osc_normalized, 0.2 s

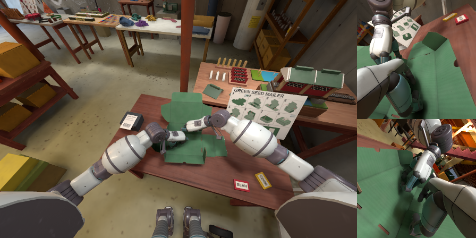R 539 -80 39, 33 12 -94, -5 99 11, 23, tips 24 28 133, 25 89 135, 9 55 93. L 451 1 -2, 1 -1 -100, -42 91 -1, 8, tips 25 -38 130, 26 -81 132, 9 -54 89. Base. Head 0 54. Camera 121 0 744, 59 0 -81, 0 -100 0

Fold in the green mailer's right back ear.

[0.000, 0.000, 0.000, 0.000, 0.000, 0.000, 0.61, 0.000, 0.000, 0.000, 0.000, 0.000, 0.000, 0.000, 0.000, 0.000, 0.000, 0.000, 0.000, 0.000, 0.000, 0.000, 0.77, 0.000, 0.000, 0.000, 0.000, 0.000, 0.000, 0.000, 0.000, 0.000, 0.000, 0.000, 0.000, 0.000, 0.000]
